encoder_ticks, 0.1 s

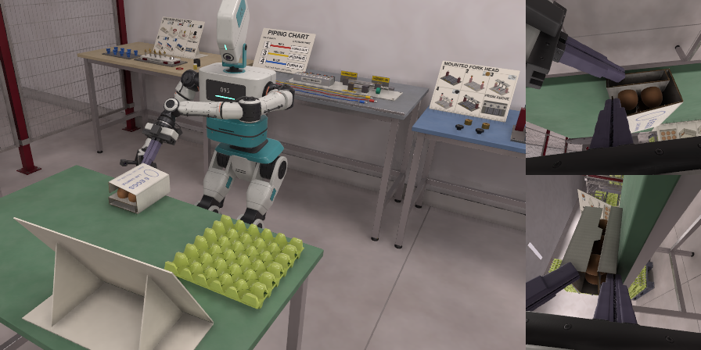R joints 26 24 -34 86 -76 17 20, 642 -40 803, 71 70 -1, -1 0 -100, 2. L joints 95 3 -94 78 -129 76 -98, 641 -52 875, 71 -2 -71, 0 100 -3, 2. Torso joints 222. Base. Camera 1798 1010 1613, -80 -39 -45, -46 89 4
2340,2319,1663,3022,1185,2243,2273,2,3126,2083,977,2935,583,2910,935,2,222,0,0,2048

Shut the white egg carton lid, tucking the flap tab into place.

2340,2319,1664,3022,1187,2246,2272,0,3128,2066,972,2913,595,2921,915,0,222,0,0,2048
